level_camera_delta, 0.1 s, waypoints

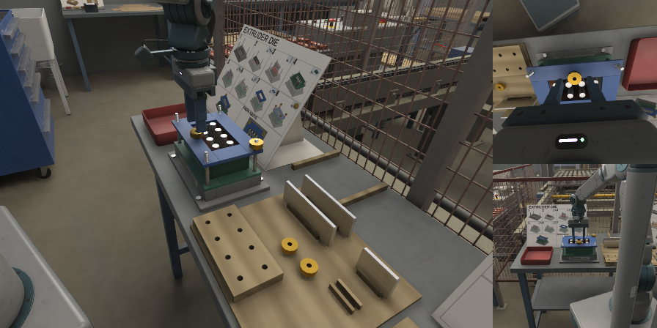R -98 288 567, 0 100 -1, -48 1 88, 46. Base. Camera 427, 2 57 82, 100 -3 0

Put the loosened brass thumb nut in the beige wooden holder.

R500518498500500500500 B500500500
